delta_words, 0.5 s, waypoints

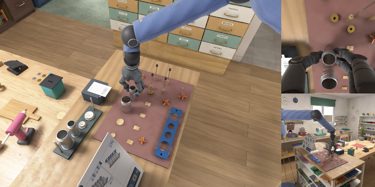R -31 822 694, -1 100 0, 90 1 -43, 26, tips 0 -24 176, 15 25 177, -15 24 177. Base. Camera 909, 2 77 63, 100 -2 0

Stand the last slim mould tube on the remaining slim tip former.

R left 1 up 15 close 16t500517493i500487496m500486495 B500500500
